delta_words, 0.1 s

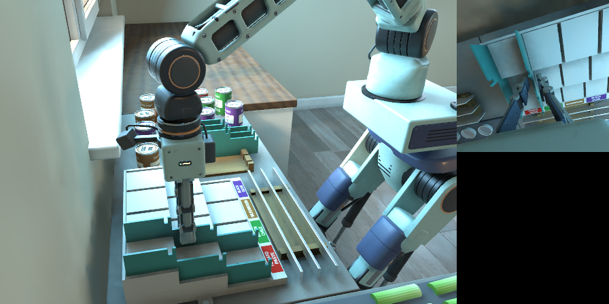R -71 431 520, 0 100 0, -23 0 97, 22. Base. Camera 1299, 0 48 88, 100 0 0

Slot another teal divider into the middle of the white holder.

R up 21 close 1 B500500500
